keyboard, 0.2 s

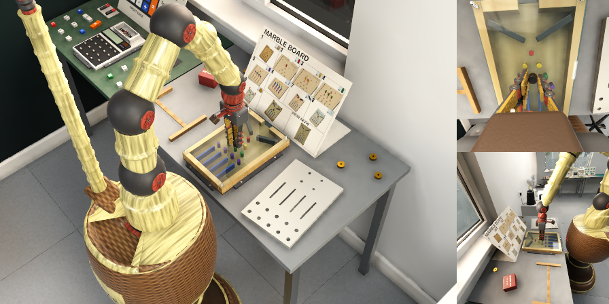R -48 1432 1237, 0 100 1, 65 0 -76, 20. Camera 1499, -4 77 64, 100 5 0

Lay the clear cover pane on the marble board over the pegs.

> z21
